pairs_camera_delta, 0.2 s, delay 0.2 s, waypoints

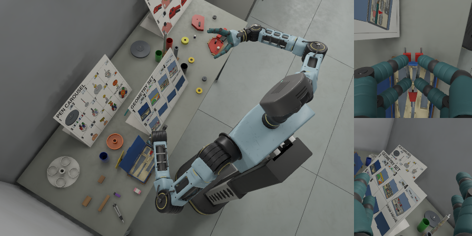R 185 -373 1403, -95 28 -11, -27 -96 -12, 112, tips 19 -66 131, 19 66 131, -19 66 131, -19 -66 131. L -112 139 1512, -13 22 97, 87 49 1, 11, tips 19 13 129, 19 -14 129, -19 -9 129, -19 9 129. Base. Camera 1560, 9 -34 -93

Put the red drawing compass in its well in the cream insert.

R: position x=+0 y=+0 z=+0 | L: position x=-44 y=+55 z=-16 rotation rx=+0.2 ry=-3.5 rz=+2.5 grip=-11 thumb thumb_x=+0 thumb_y=-3 thumb_z=-1 index index_x=+0 index_y=+6 index_z=-2 middle middle_x=+0 middle_y=+8 middle_z=-4 ring ring_x=+0 ring_y=-8 ring_z=-4 | base forward=+0 left=+0 turn_left=+0.1
